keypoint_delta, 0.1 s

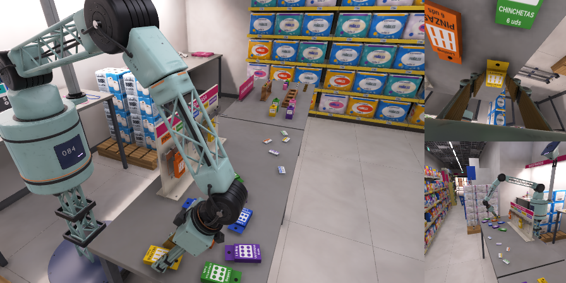R -161 692 487, -57 81 15, -25 0 -97, 68. Base. Camera 1574, -1 50 87, 100 1 0

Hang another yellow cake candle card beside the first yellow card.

R500500500496499486503499514
